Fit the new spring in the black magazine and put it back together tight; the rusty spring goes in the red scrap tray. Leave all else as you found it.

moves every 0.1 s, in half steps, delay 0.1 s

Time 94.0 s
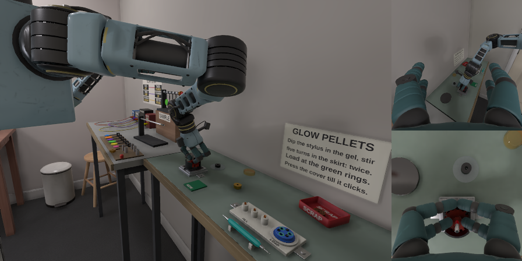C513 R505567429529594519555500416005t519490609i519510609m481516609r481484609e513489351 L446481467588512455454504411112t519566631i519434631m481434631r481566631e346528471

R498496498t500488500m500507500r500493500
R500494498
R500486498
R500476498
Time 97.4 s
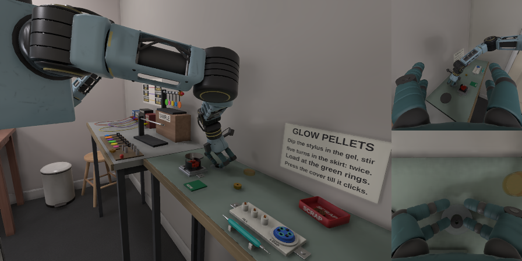C513 R529575439528594519555500416019t519483609i519518609m481518609r481482609e511493358 L445481467588512455454504411112t519566631i519434631m481434631r481566631e346528471

Rt500505500i500495500m500501500r500499500
Rt500505500i500495500m500501500
Rt500505500i500495500
Rt500505500i500495500
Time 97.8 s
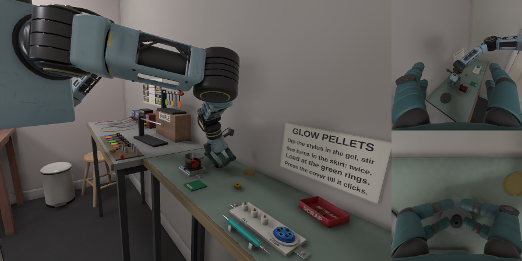C513 R529575439528594519555500416007t519489609i519512609m481517609r481481609e511493358 L446481467588512455454504411112t519566631i519434631m481434631r481566631e346528471

Rt500505500i500495500
Rt500504500i500495500
R500500498t500500499i500499498m500499499r500502499
R500498498t500500499i500499498m500497499r500503499
R500494498
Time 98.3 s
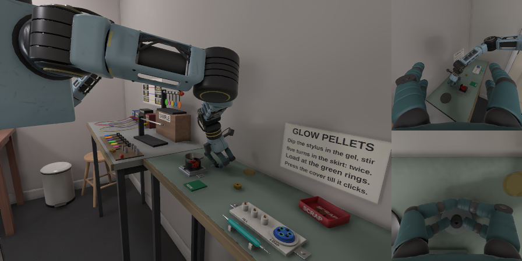C513 R529575439528594519555500416000t519494610i519508610m481518609r481481609e511493358 L446481467588512455454504411112t519566631i519434631m481434631r481566631e346528471

R498490500t500502499i500497498m500496499r500504499
R498484500
R498470498i500498499m500497499r500503499
R498452498
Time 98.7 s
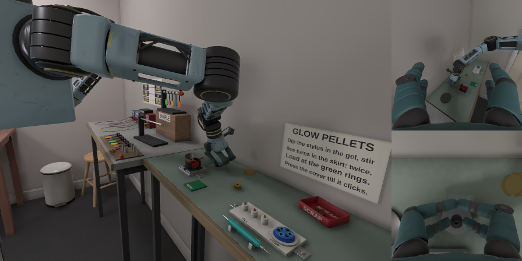C513 R529573439528594519554500416000t519494609i519507608m481517609r481483609e511492357 L446481467588512455454504411112t519566631i519434631m481434631r481566631e346528471

R498432498
R492418497
R475420489e506464481
R450432480e506464481
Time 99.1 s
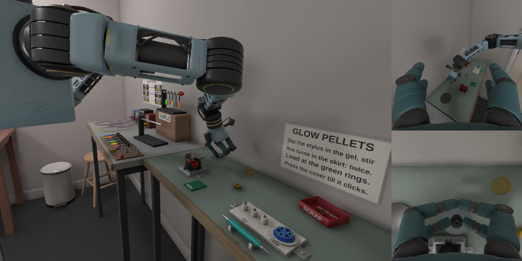C513 R528561439528594519555500416000t519494609i519507609m481517609r481483609e513486354 L446481467588512455454504411112t519566631i519434631m481434631r481566631e346527470

R427460469
R412486461
R412500463
R421506466
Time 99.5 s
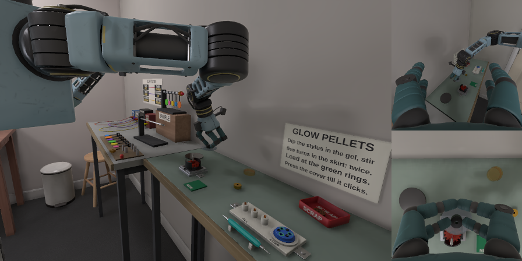C513 R515554433529594519555500416000t519494609i519507609m481517609r481483609e514483350 L446481467588512455454504411112t519566631i519434631m481434631r481566631e347528471

R441506475
R460504481
R479502489
R491500495
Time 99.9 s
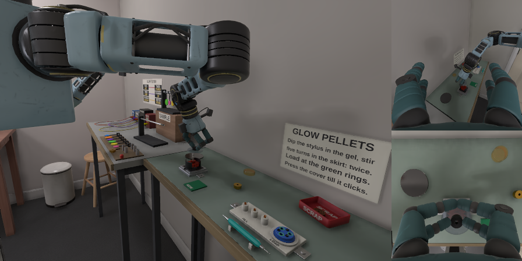C513 R506555429529594519555500416000t519494609i519507609m481517609r481483609e514484349 L446481467588512455454504411112t519566631i519434631m481434631r481566631e347528471

hold
hold
R498504498
R500512498
R500516498
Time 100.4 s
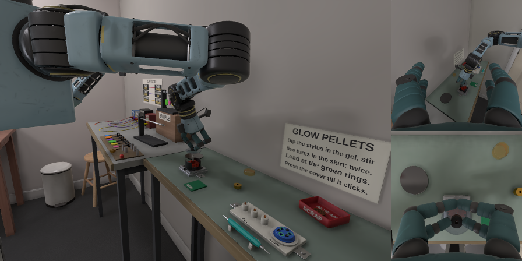C513 R505556429528594519555500416000t519494609i519507609m481517609r481483609e514484349 L446481467588512455454504411112t519566631i519434631m481434631r481566631e347528471

R500518498t500500499
R498524498
R498532498
R498532500
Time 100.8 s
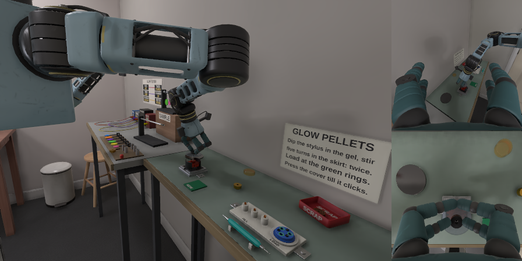C513 R505559429528594518554500416000t519494608i519507609m481517609r481483609e513485349 L446481467588512455454504411112t519566631i519434631m481434631r481566631e347528471

R498524498t500502500
R498514498
hold
Rt500501499
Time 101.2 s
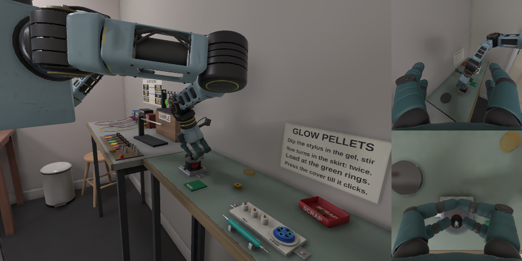C513 R505564429528594518554500416000t519494609i519507609m481517609r481483609e513488350 L446481467588512455454504411112t519566631i519434631m481434631r481566631e347528471

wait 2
Rt500499500i500500499m500498499r500502499
Rt500492500i500507500m500502499r500499499
Rt500486501i500514501m500505500r500495500
R498496498t500484500i500515500m500506500r500494500
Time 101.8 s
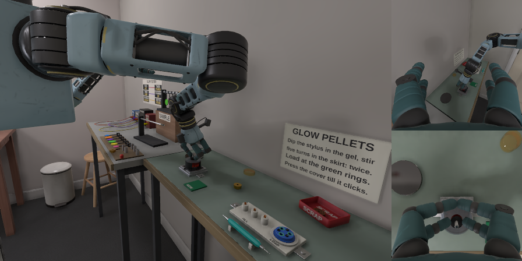C513 R505564429528594519555500416005t519490609i519510609m481518609r481482609e513488350 L446481467588512455454504411112t519566631i519434631m481434631r481566631e347528471

Ri500511500m500505500
R500494498t500495500
R500488498
R500476498
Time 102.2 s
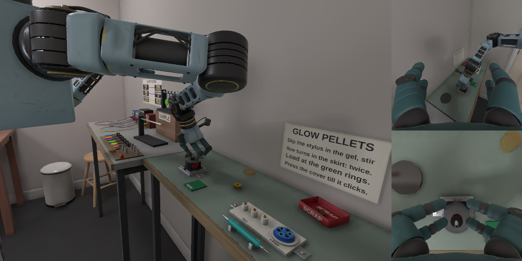C513 R505564429528594519555500416031t519477609i519523609m481523609r481477609e513487350 L446481467588512455454504411112t519566631i519434631m481434631r481566631e347528471

R505456493498496500500
R516444482494488501500
R545460459485470506500
R574488434475450511500
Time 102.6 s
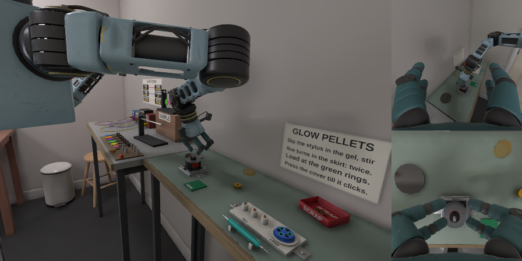C513 R507556427527595518559499419031t519476609i519524609m481524609r481476609e514484345 L445481467588512455454504411112t519566631i519434631m481434631r481566631e347528471

R595508417470438515500e500486432
R599516411472432517500
R597516411474432519500
R589518414478434519500
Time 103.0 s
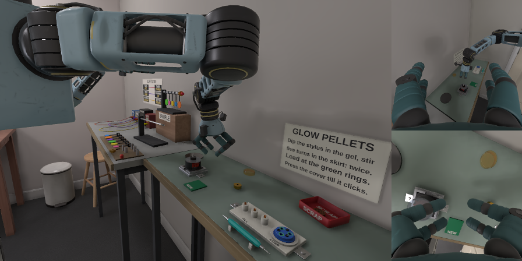C513 R521557415515598510582494443031t519477609i519524609m481524609r481476609e514482335 L446481467588512455454504411112t519566631i519434631m481434631r481566631e346528471

R571530428482446516500
R551542448488460513500
R528544471493478507500
R509534489
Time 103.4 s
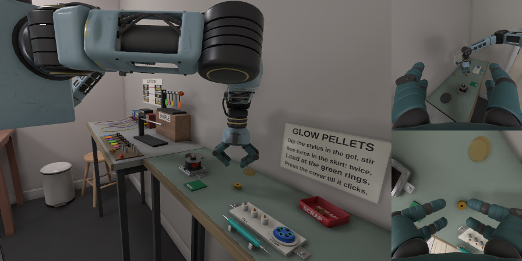C513 R535562401501600501597499475031t519477609i519524609m481524609r481476609e513484330 L446481466588512455454504411112t519566631i519434631m481434631r481566631e346528471

R500518498
hold
hold
hold
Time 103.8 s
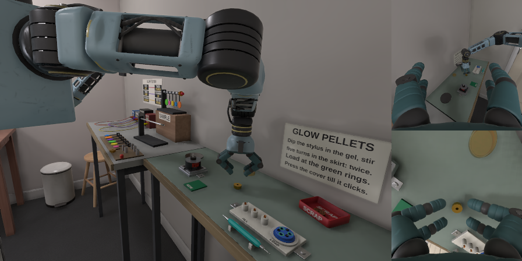C513 R536567400500600500598500479031t519477609i519524609m481524609r481476609e513485331 L446481467588512455454504411112t519566631i519434631m481434631r481566631e346528471

hold
R498510498
R498522498
R498538498
R498546500500498498500
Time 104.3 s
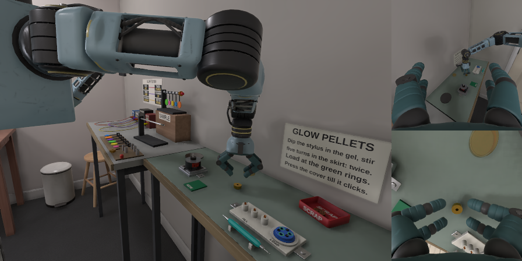C513 R536569399500600500598500479031t519477609i519524609m481524609r481476609e513486332 L446481467588512455454504411112t519566631i519434631m481434631r481566631e346528471

R498542500
R500532498
R498518500
hold
